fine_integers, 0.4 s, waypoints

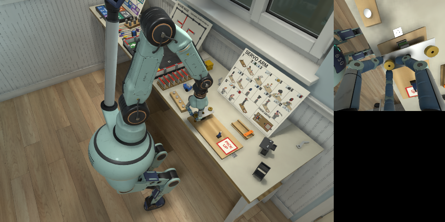R 287 -22 819, 1 1 -100, 72 -69 0, 33, tips 0 -24 146, 21 12 147, -21 12 146. Base. Camera -189 -667 1734, 28 60 -75, 91 -41 2
28704,-2161,81874,-28825,-12269,-164,3251,0,-2426,14647,2105,1206,14668,-2111,1191,14635,0,0,0

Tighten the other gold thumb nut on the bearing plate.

28704,-2161,82074,-29045,-11749,-171,1516,0,-1447,14253,854,479,14076,-961,570,14093,-3,14,0
